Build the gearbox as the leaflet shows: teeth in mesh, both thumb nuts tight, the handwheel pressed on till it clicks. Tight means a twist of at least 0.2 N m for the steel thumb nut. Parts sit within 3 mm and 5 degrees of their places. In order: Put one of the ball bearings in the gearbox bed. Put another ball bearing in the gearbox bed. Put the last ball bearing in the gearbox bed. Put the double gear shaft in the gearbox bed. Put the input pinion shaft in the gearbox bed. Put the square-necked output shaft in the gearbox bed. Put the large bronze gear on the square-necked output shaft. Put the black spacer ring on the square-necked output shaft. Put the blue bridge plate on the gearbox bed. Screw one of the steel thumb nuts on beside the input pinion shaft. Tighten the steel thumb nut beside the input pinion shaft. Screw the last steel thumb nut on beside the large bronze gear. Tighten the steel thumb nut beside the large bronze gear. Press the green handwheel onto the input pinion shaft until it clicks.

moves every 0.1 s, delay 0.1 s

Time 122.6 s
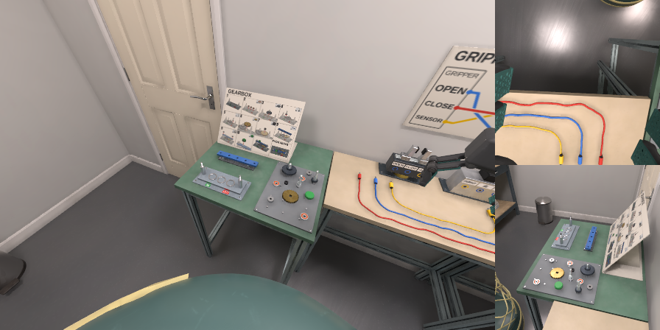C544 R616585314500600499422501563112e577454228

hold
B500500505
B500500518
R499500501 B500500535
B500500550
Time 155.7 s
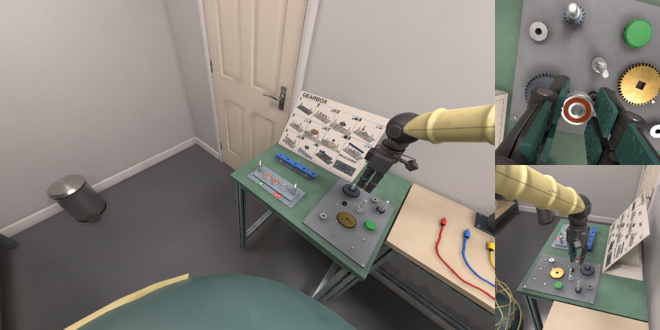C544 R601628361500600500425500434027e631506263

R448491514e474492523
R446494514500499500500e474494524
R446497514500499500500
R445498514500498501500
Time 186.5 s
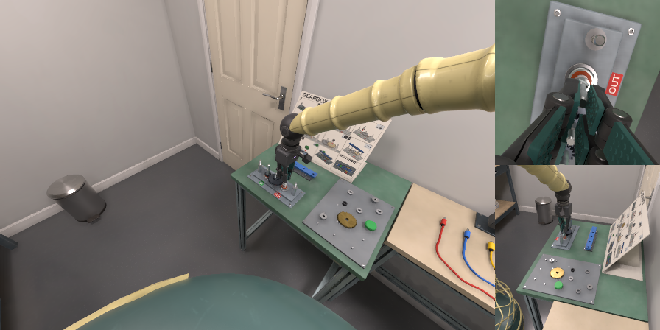C544 R536641381500600500425500434008e591513301

R500499499500500500540
R500500499500500500540
R500500500500500500540
R500500500500500500540
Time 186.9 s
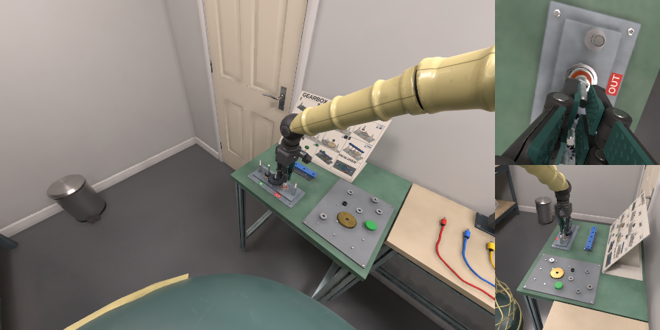C544 R536641381500600500425500434008e591513300

R500499500500500500540
R500499500500500500540
R500500500500500500540
R500500500500500500527
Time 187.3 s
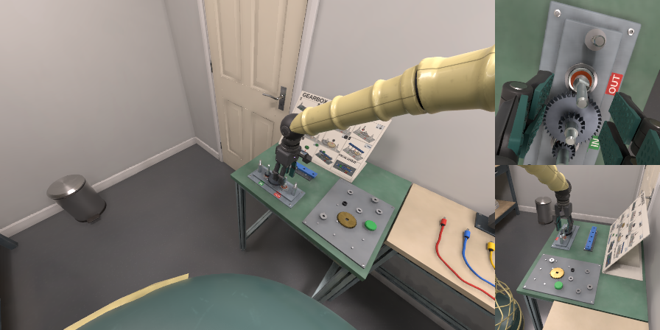C544 R536641381500600500425500434067e591513300

hold
hold
hold
R500494500
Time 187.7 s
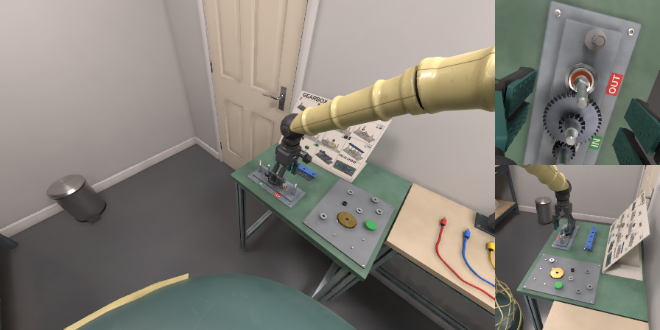C544 R536641381500600500425500434082e591512300

R500487499
R504478496500499500500
R509471493500498500500e512485484
R522476485500496500500e523486478
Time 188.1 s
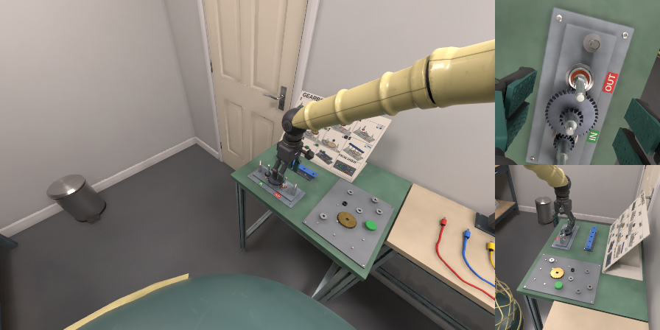C544 R538632379500600500426500433082e594508296

R536488475500494500500e532489474
R543499470500492500500e536492472
R545506468499492500500e536497473
R544511469499492500500e536501474
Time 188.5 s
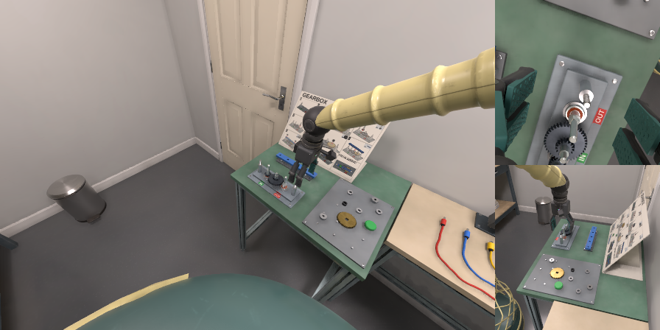C544 R555631367500600500434500425082e608504284

R543514470500492500500e535503474
R543516469500492499500e533504474
R543517469499492499500e531506474
R542518470499492500500e530508474
